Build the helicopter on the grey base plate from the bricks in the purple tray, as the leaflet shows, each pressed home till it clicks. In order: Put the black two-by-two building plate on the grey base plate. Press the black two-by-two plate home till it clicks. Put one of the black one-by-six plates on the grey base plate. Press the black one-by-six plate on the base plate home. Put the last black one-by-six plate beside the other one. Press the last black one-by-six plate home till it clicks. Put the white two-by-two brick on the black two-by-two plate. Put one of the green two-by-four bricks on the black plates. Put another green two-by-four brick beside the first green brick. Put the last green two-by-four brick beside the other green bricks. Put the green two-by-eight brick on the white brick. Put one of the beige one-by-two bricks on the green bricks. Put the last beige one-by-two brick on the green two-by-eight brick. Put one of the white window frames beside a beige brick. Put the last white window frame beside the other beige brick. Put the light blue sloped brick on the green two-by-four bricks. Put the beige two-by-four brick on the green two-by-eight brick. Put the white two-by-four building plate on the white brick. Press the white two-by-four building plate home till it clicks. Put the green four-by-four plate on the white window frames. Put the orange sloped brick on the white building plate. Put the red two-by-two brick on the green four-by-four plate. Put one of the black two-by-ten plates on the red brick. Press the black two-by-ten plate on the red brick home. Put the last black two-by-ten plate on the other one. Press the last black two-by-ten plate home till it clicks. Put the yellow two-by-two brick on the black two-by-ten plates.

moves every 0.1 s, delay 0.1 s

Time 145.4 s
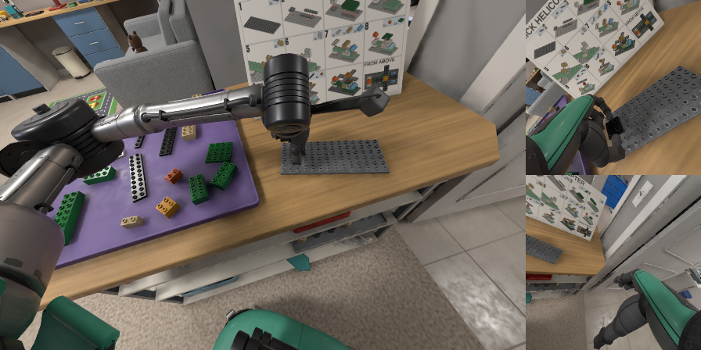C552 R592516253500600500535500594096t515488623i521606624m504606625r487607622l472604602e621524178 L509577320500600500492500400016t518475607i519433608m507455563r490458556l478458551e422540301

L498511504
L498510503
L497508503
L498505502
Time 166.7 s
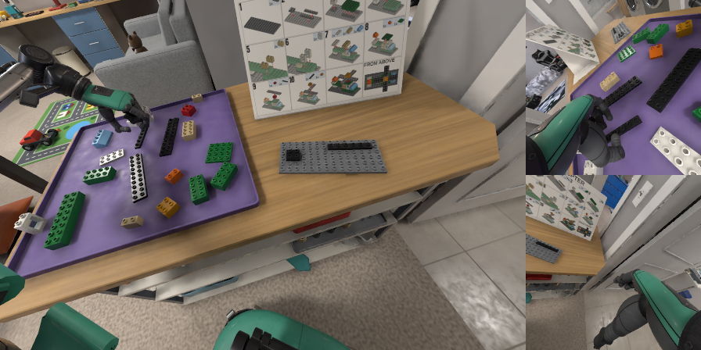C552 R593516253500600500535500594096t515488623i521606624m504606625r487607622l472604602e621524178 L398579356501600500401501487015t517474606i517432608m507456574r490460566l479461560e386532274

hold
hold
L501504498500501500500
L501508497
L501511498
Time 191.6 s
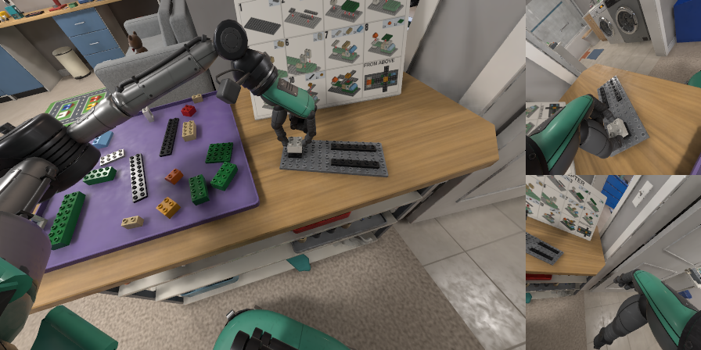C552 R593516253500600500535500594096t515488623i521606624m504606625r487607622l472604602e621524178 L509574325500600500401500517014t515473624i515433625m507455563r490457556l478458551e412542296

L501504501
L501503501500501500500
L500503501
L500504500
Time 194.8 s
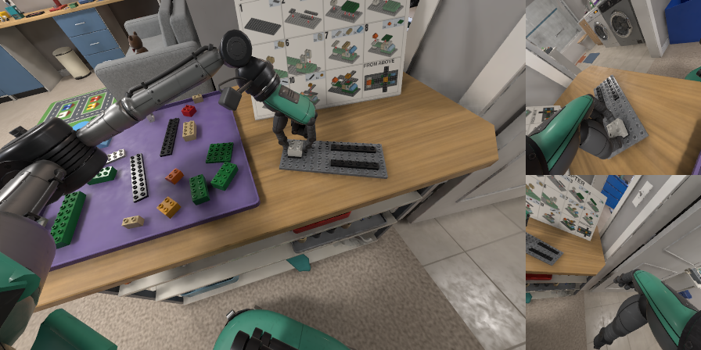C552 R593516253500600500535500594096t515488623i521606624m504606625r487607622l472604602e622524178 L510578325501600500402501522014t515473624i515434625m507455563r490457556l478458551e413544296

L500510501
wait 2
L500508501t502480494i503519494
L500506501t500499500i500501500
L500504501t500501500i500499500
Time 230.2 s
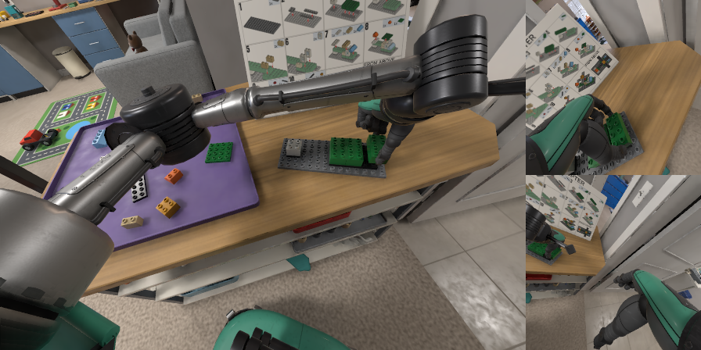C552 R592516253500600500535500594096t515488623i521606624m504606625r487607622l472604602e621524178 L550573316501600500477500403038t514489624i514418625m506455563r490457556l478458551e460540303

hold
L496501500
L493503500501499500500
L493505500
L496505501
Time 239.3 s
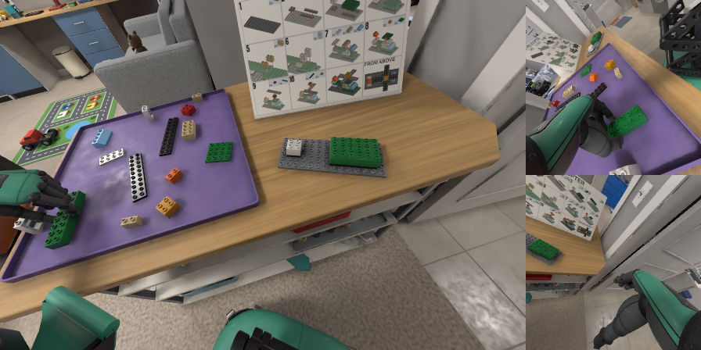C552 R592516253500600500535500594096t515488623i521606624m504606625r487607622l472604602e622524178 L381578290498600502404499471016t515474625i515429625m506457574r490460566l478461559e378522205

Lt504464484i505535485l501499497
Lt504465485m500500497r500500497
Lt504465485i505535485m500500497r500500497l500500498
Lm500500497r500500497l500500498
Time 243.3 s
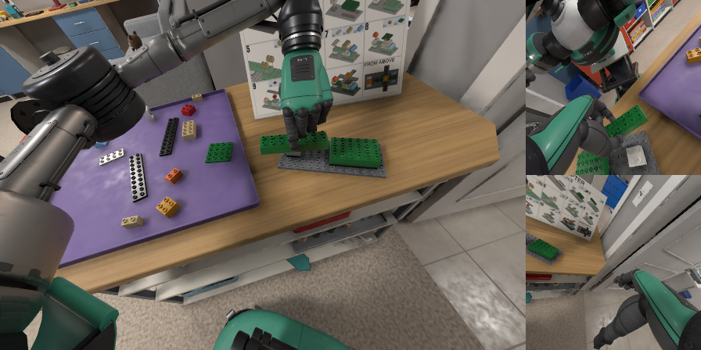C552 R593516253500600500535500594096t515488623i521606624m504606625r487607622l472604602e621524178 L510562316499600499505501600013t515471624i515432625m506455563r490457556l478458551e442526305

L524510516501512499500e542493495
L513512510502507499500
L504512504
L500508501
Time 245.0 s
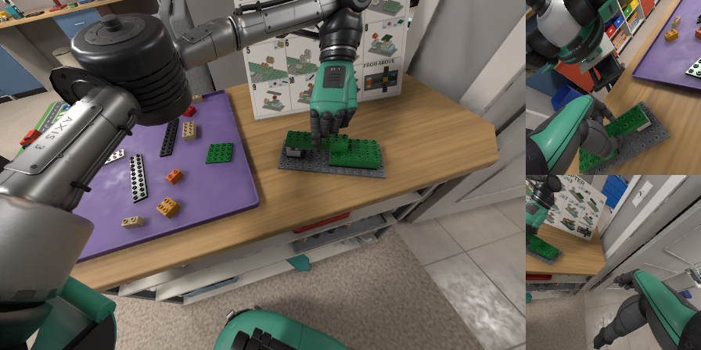C552 R593516253500600500535500594096t515488623i521606624m504606625r487607622l472604602e621524178 L521571323498600500523500597013t514471624i515432625m506455563r490457556l478458551e461521304

L500501500
hold
hold
L499500499500499500500
L499500499500498500500
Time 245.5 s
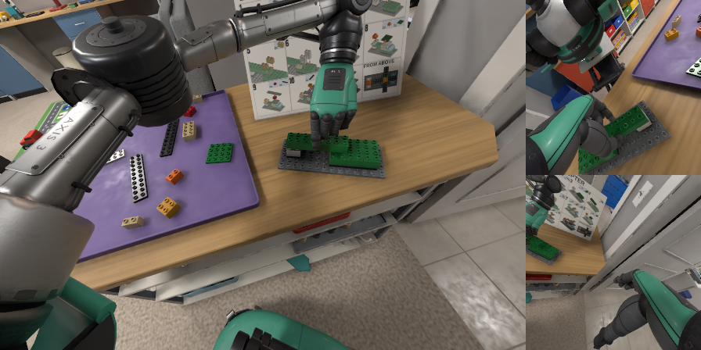C552 R593516253500600500535500594096t515488623i521606624m504606625r487607622l472604602e621524178 L521571323498600500523500597013t514471624i515432625m506455563r490457556l478458551e461522304

L500500499
L500500498500499500500
hold
L500501499
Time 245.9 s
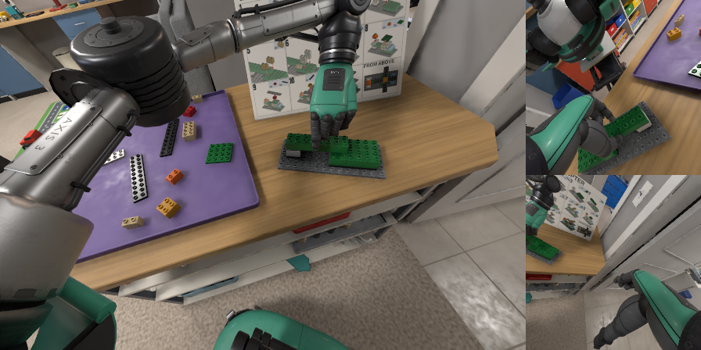C552 R593516253500600500535500594096t515488623i521606624m504606625r487607622l472604602e621524178 L521571322498600500521500598013t514471624i515432625m506455563r490457556l478458551e460522304

L500503501
L500505501500501500500
L500506501
L500508501
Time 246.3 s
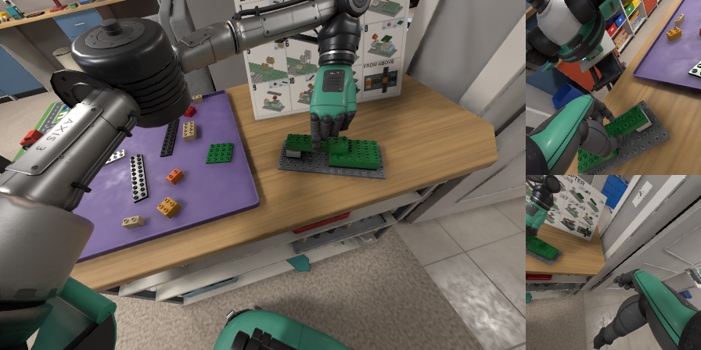C552 R593516253500600500535500594096t515488623i521606624m504606625r487607622l472604602e621524178 L521572323498600500521500598013t514471624i515432625m506455563r490457556l478458551e461522304

L500510501
L500511501
L500513501t505465484i506534485
L500513501
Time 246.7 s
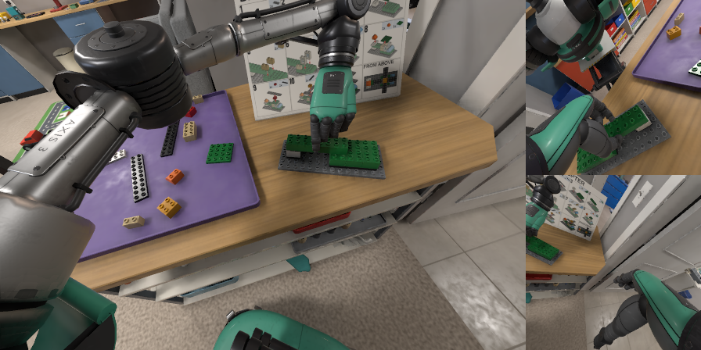C552 R593517253500600500535500594096t515488623i521606624m504606625r487607622l472604602e621524178 L521573323499600500521500598013t514471624i515431625m506455563r490457556l478458551e461523304

hold
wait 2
L499508501t502481494i502519494
L499506501t500501500i500501500
L499504501i500500501
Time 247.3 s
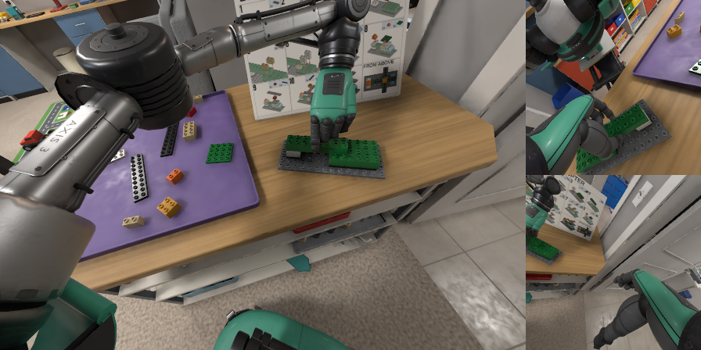C552 R593517253500600500535500594096t515488623i521606624m504606625r487607622l472604602e621524178 L521573323499600500521500598013t515471623i517431625m506455563r490457556l478458551e461523304

L499501501i500500501
Lt500501500i500500499
Li500501499
L500497499t500508500i500494499m500501502r500501502l500501501
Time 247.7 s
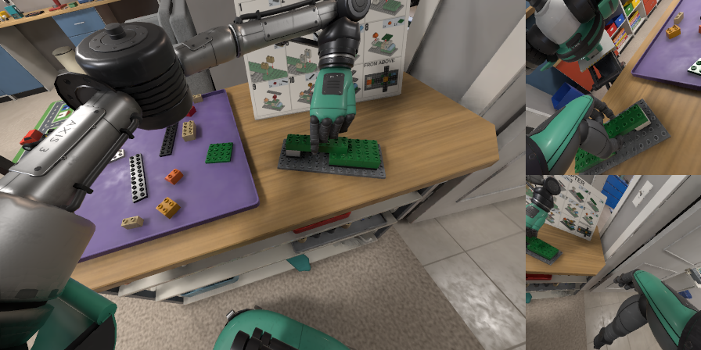C552 R593516253500600500535500594096t515488623i521606624m504606625r487607622l472604602e621524178 L521573323498600500521500598017t515473624i517429626m506455563r490457556l478458551e461523304

L500495499t500510500i499492500m500501506r500502504l500501504
L500488500t500508500i499493500r500501503l500501503
L498481501500499500500t500503500i499499500m500500506r500501506l501501505
L488478503500494499500i499503500m500500506e486489503
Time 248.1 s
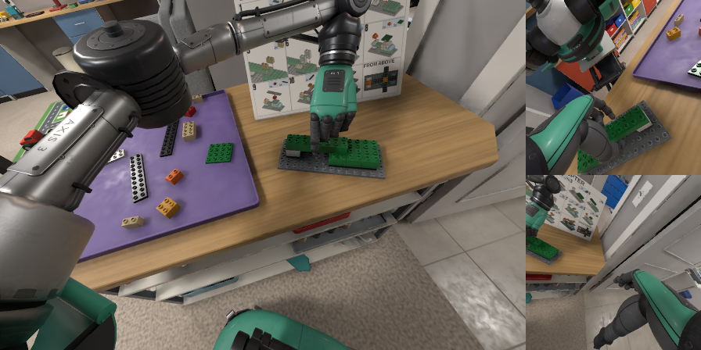C552 R593516253500600500535500594096t515488623i521606624m504606625r487607622l472604602e621524178 L521571323498600500521500598028t515482624i516422625m506456568r490459559l478460554e461522304

L477481507500489499500t500501501i499502501m500500505r500502504l501501505e470489503
L468488510500484498500r500501503e460495504
L465494511499482497500r500500502e454499501
L463498511499481497500r500500502e454500499
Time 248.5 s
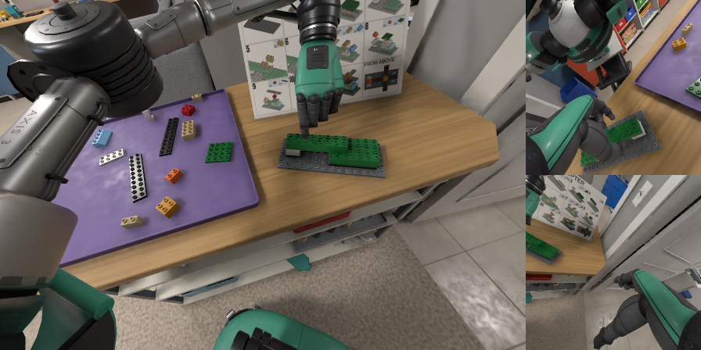C552 R592516253499600500535500594096t515488623i521606624m504606625r487607622l472604602e621524178 L512563325500600501507499600029t515483624i515423626m506456574r490460564l479461559e449518305

L463500511500481498500
L463500512500481498500r500500501
L464500512500482498500
L464500512501482498500
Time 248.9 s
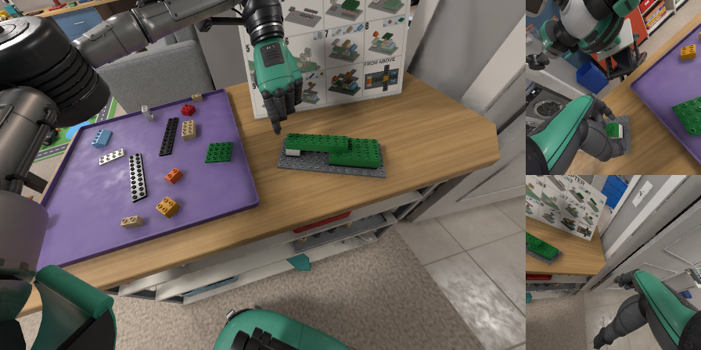C552 R592516253499600500535500594096t515488623i521606624m504606625r487607622l472604602e621524178 L497562330504600501478500598029t515484625i515423626m506456574r490460566l479461560e430519303

L464500513501481498500e464501487
L465500515501481498500e467499485
L466500516501482498500
L467501518501482498500
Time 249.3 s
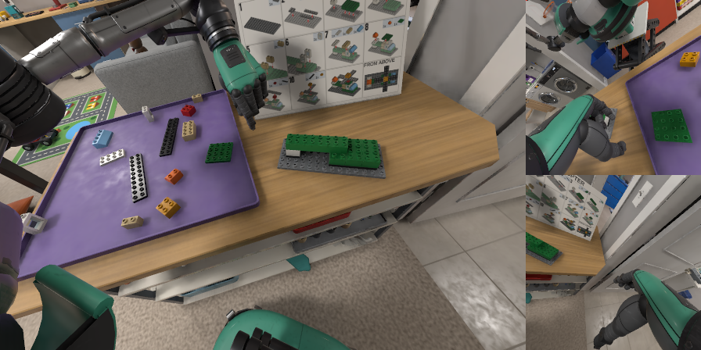C552 R593516253500600500535500594096t515488623i521606624m504606625r487607622l472604602e621524178 L482562336506600504452500588029t515484625i515423626m506456574r490460566l479461560e414520298

L468501520502481498500
L469500522502481498500
L471500523502481498500
L473501525502481499500
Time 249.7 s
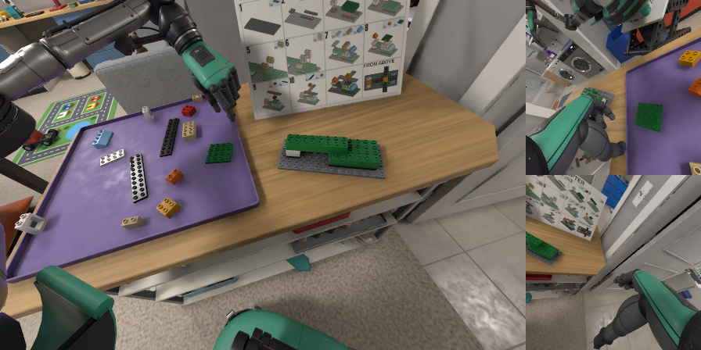C552 R593516253500600500535500594096t515488623i521606624m504606625r487607622l472604602e621524178 L468563345508599508430500571029t515484625i515423626m506456574r490460566l479461560e405522293

L474501526502482499500e493499495
L475501528503482499500e494498495
L477501529503481499500e497499498
L479502530503481499500
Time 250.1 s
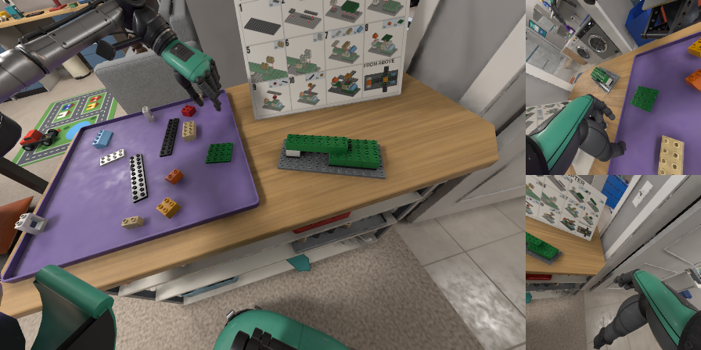C552 R593516253500600500535500594096t515488623i521606624m504606625r487607622l472604602e621524178 L456563357507599513413500549029t515484625i515423626m506456574r490460566l479461560e401522290

L481500531503482499500
L482501532503482500500
L483501533503481500500
L483502533503481500500
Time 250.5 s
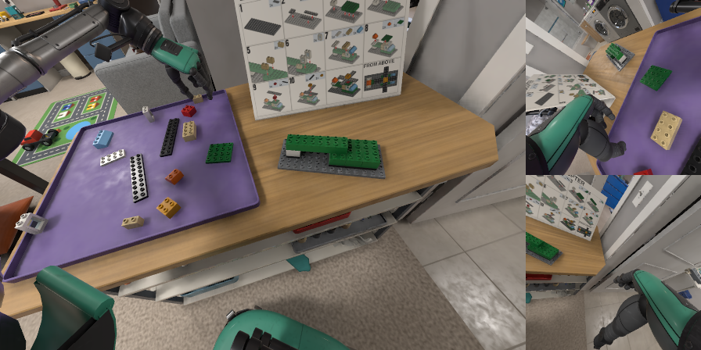C552 R593516253500600500535500594096t515488623i521606624m504606625r487607622l472604602e621524178 L447564370505598518403500523029t515484625i515423626m506456574r490460566l479461560e403523291

L483502533503481500500
L483503533503481501500
L484505533503482501500
L486510529503484501500
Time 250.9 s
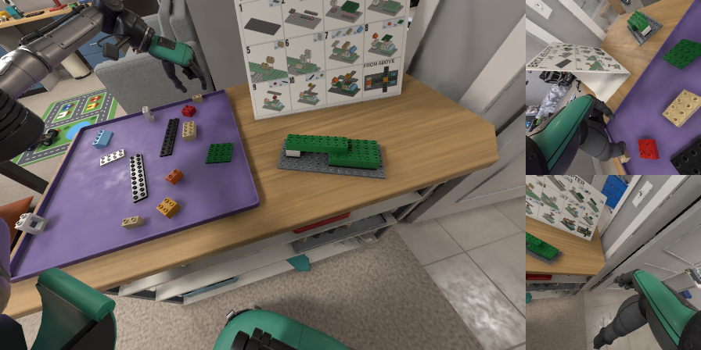C552 R593516253500600500535500594096t515488623i521606624m504606625r487607622l472604602e621524178 L439565385499598521400500495029t515484625i515423626m506456574r490460566l479461560e408523295

L489514524503487501500
L494515514502492501500
L498513505
L500508501
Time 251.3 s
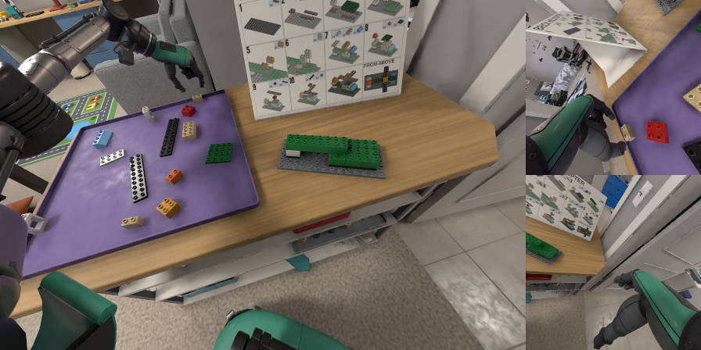C552 R593516253500600500535500594096t515488623i521606624m504606625r487607622l472604602e621524178 L434571395494597523403500475029t515484625i515423626m506456574r490460566l479461560e414526298

L500502500501500500500
L500500500
hold
hold
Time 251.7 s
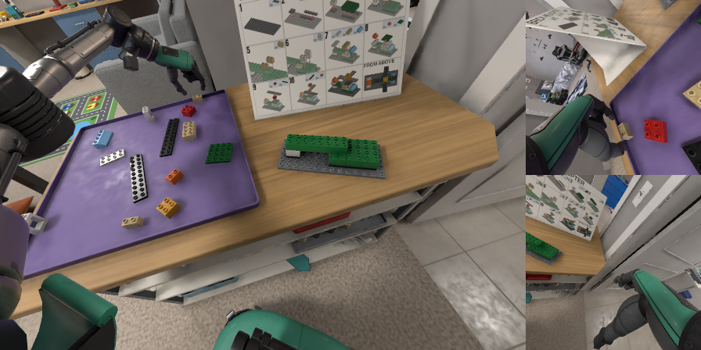C552 R593516253500600500535500594096t515488623i521606624m504606625r487607622l472604602e621524178 L434572395494597524403500475029t515484625i515423626m506456574r490460566l479461560e414526298

L500504501
L500508503501499499500
L500512502
L499513501
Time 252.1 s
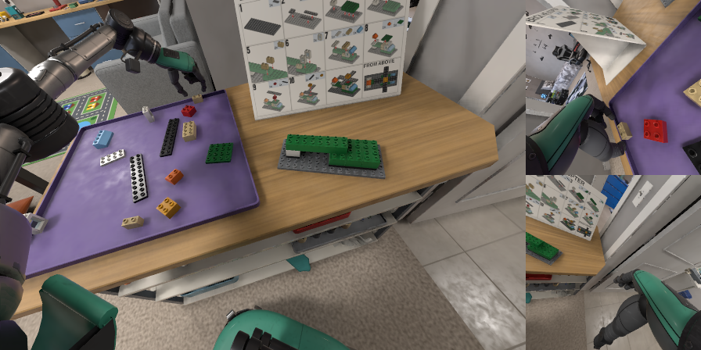C552 R593516253500600500535500594096t515488623i521606624m504606625r487607622l472604602e621524178 L434574396494597524403501475029t515484625i515423626m506456574r490460566l479461560e414527298

L499511500
L500507500e500500500
L500504500
hold
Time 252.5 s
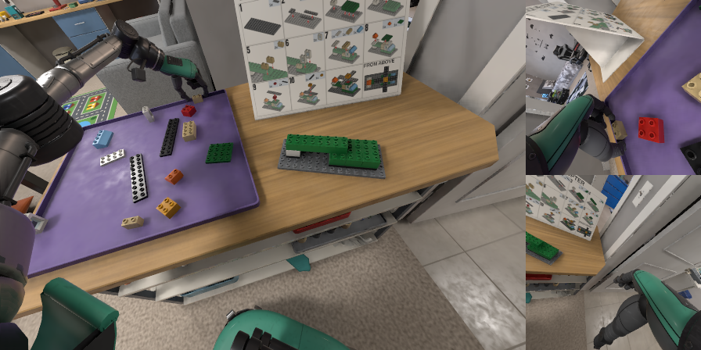C552 R593516253500600500535500594096t515488623i521606624m504606625r487607622l472604602e621524178 L434579396494597524403501474029t515484625i515423626m506456574r490460566l479461560e414529298

hold
Lt500497500i500505500
Lt500494500i500507500
Li500508500
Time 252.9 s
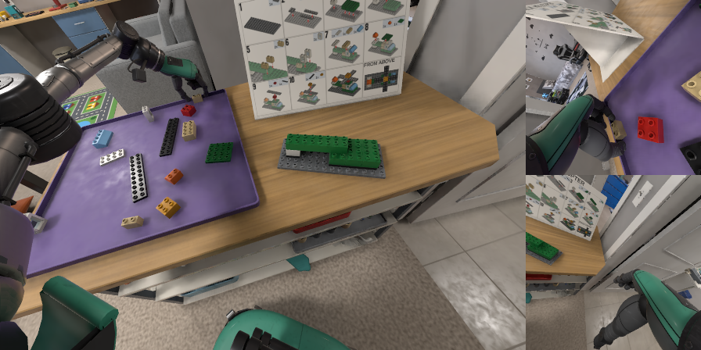C552 R593516253500600500535500594096t515488623i521606624m504606625r487607622l472604602e621524178 L434579396494597525403501474027t515482625i515426626m506456574r490460566l479461560e414528298

Lt500495499i500508499
Lt500495499i500508499
Lt500495500i501507500
Lt500494499i501507498
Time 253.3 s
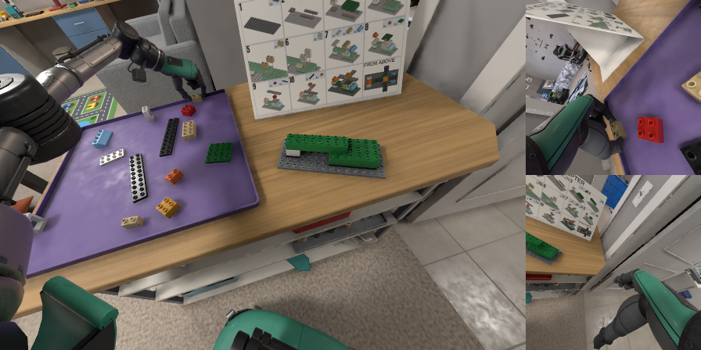C552 R593516253500600500535500594096t515488623i521606624m504606625r487607622l472604602e621524178 L434579396494597525403501474017t515477624i515433626m506456574r490460566l479461560e414528298

Lt502480495i504520493m500500498r500500497l500500498
Lt504466487i506532485m500500497
Lt504463485i506534483r500500497l501500497
Lt504462485i506535483m500500497r500500497l501499497
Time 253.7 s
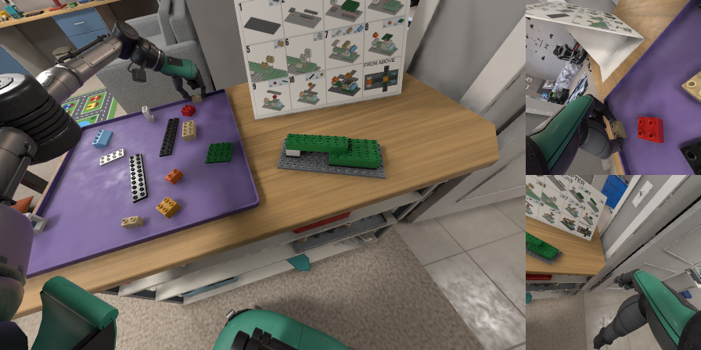C552 R593516253500600500535500594096t515488623i521606624m504606625r487607622l472604602e621524178 L434579396494597525403501474015t515475624i515435625m506456572r490460564l479461558e414528298

Lt504463485m500500497r500500497
Lm500500497r500500497l500500498
Lm500500497r500500497l500500498
hold
L500498499m500500497r500499497l500499498
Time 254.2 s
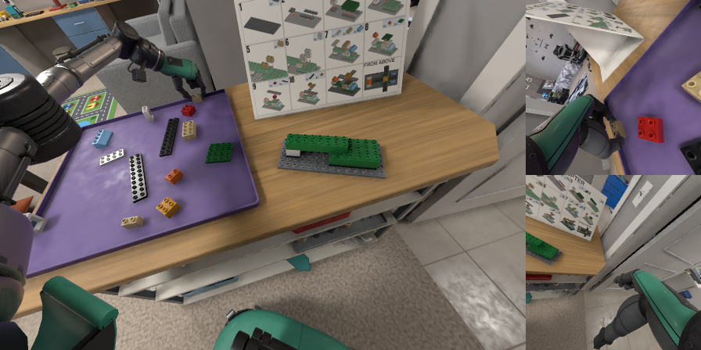C552 R593516253500600500535500594096t515488623i521606624m504606625r487607622l472604602e621524178 L434579396494597525403501474014t515475624i515435625m507456567r490460559l479460554e414528298

L500490499
L500481499m500500497l500499498
L504473493500501500500
L508469486500502500500m500499498r499499499
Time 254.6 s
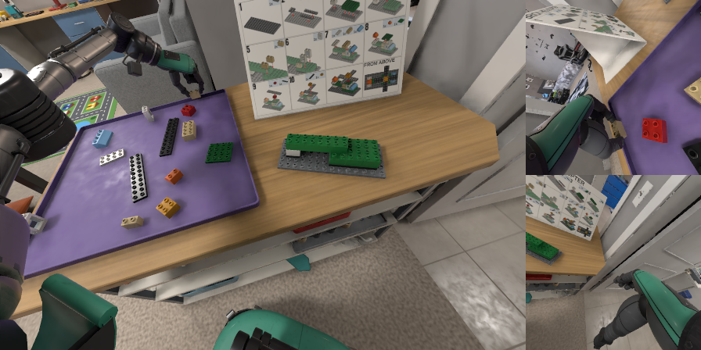C552 R593516253500600500535500594096t515488623i521606624m504606625r487607622l472604602e621524178 L434574395494597525403501474014t515475624i515435625m507456564r490459557l478459552e414527298

L515473473500504500500
L522481461500505500500e463490475
L525490455499505500500r500498499l500499499
L526496453499506499500
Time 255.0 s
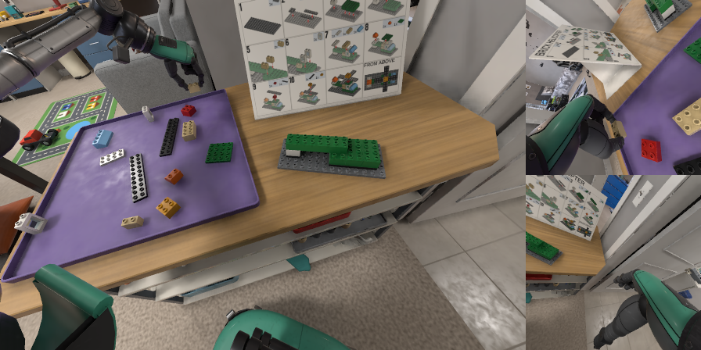C552 R593516253499600500535500594096t515488623i521606624m504606625r487607622l472604602e621524178 L443563380495597526402500481015t515475624i515435625m507455563r490458556l478459551e398522287

L527499453499506499500
L528498453499506499500
L529498454499506500500
L530498455499506500500
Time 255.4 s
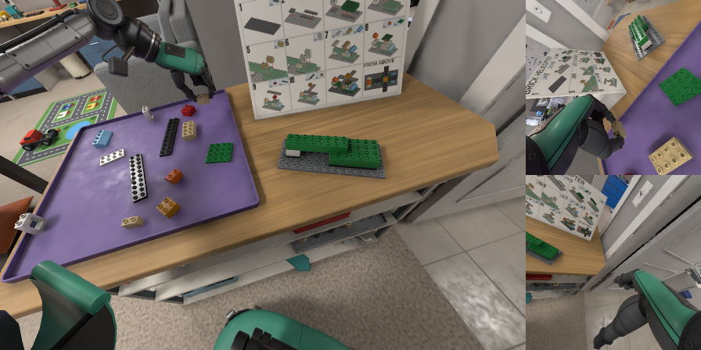C552 R593516253500600500535500594096t515488623i521606624m504606625r487607622l472604602e621524178 L453563363498597526401501488015t515475624i515435625m507455563r490457556l478458551e390523279

L533498457499506500500
L535499459499506499500
L538499462499506499500
L540499464499506500500e504495506
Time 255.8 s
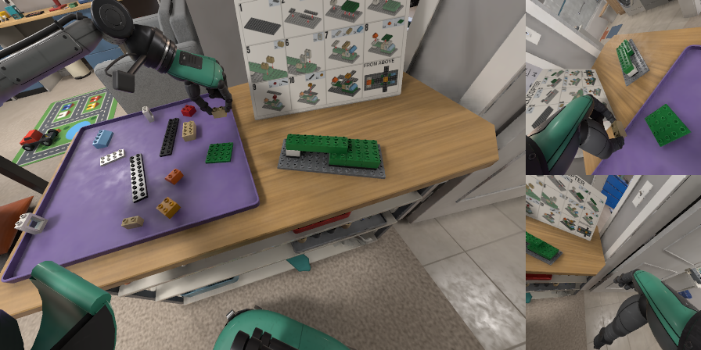C552 R593516253500600500535500594096t515488623i521606624m504606625r487607622l472604602e621524178 L468562345500597526400501497015t515475624i515435625m507455563r490457556l478458551e386524275

L542499467499506500500e508492510
L543498469499506500500e512492514
L545499472499506500500e517492519
L547499475500506500500e521491522
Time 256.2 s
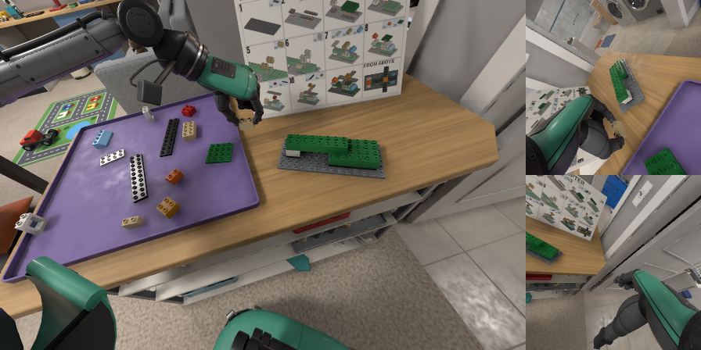C552 R593516253500600500535500594096t515488623i521606624m504606625r487607622l472604602e621524178 L486562331501597525400500506015t515475624i515435625m507455563r490457556l478458551e390522279

L548500477500506500500e526491524
L549499479500506499500e529490524
L550499480500506499500e533489524
L549500480500506500500e537488523
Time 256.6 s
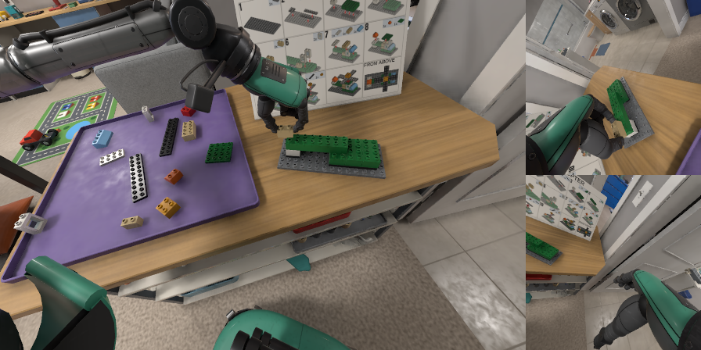C552 R593516253500600500535500594096t515488623i521606624m504606625r487607622l472604602e621524178 L507561321503597524401500515015t515475624i515435625m507455563r490457556l478458551e400518289

L547501482500505500500e536490520
L543503483500505499500e536494517
L534509486500504499500e529499513
Re500499499 L523514490e520501508
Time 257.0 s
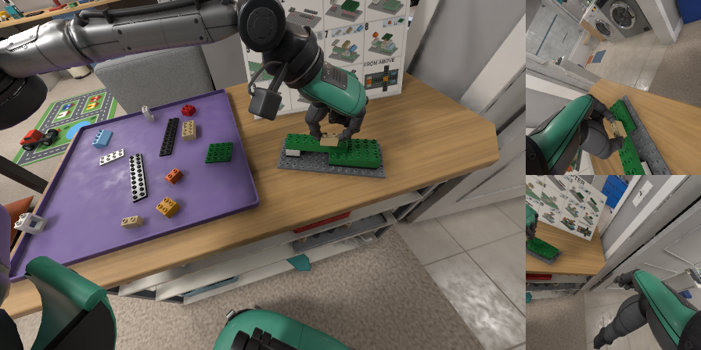C552 R592516253500600500535500594096t515488623i521606624m504606625r487607622l472604602e621524178 L527562313505597524403499522015t515475624i515435625m507455563r490457556l478458551e417513298

L511515496500501499500e510502504
L503512498e503505502
L499508499e500505501
Re500499499
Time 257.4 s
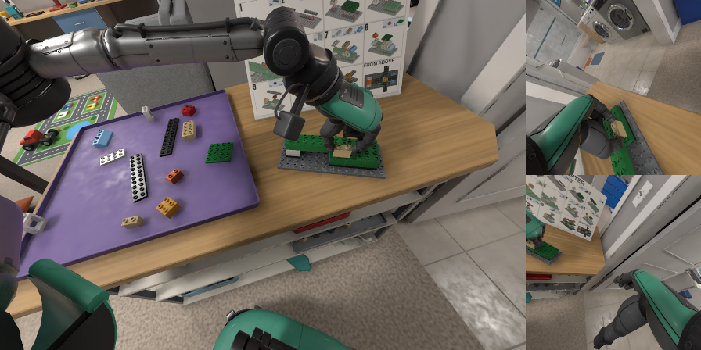C552 R592516253500600500535500594096t515488623i521606624m504606625r487607622l472604602e622524178 L532568312506597524403500524015t515475624i515435625m507455563r490457556l478458551e423514300

hold
hold
L498501503501500500500
L498503506502499501500
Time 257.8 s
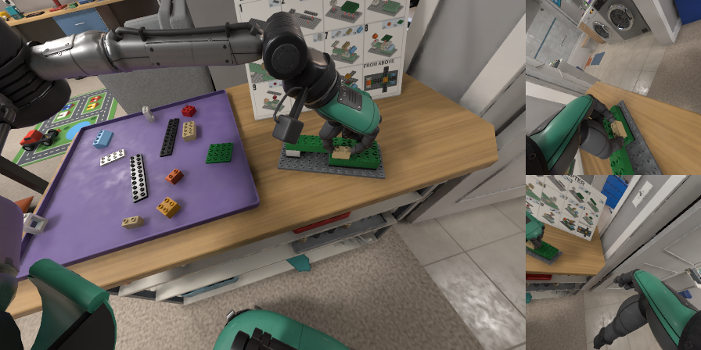C552 R593516253500600500535500594096t515488623i521606624m504606625r487607622l472604602e621524178 L531569312506597524403500524015t515475624i515435625m507455563r490457556l478458551e422515300

L499504505
L501504503501499500500
L502504502
L502503502
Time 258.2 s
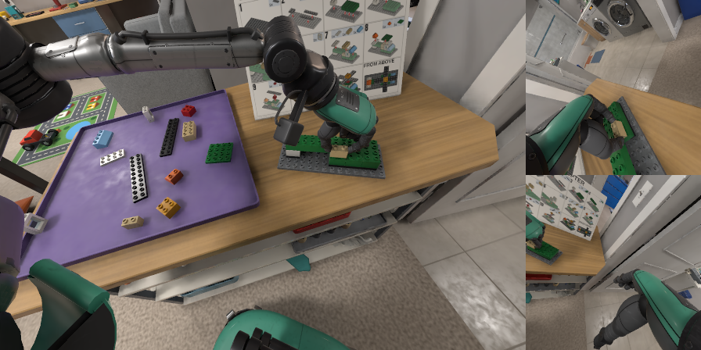C552 R593516253500600500535500594096t515488623i521606624m504606625r487607622l472604602e621524178 L531571314505597526403499522015t515475624i515435625m507455563r490457556l478458551e422515300

L501503501
L500503500
L500504500
L500505500
